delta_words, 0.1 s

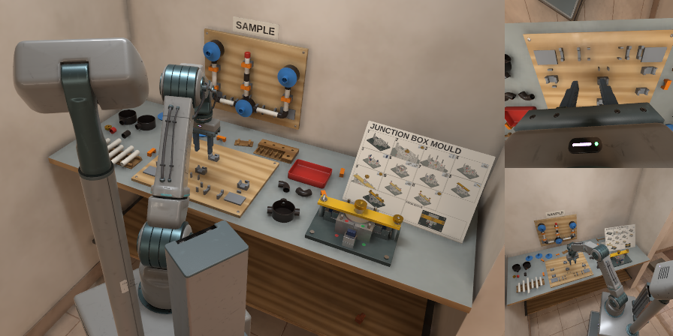R -140 847 1286, 0 100 -1, -93 0 37, 39. Base. Camera 1868, 2 58 81, 100 -4 0

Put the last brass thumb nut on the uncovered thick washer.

R left 1 down 1 away 1 tipaway 0 B527500494
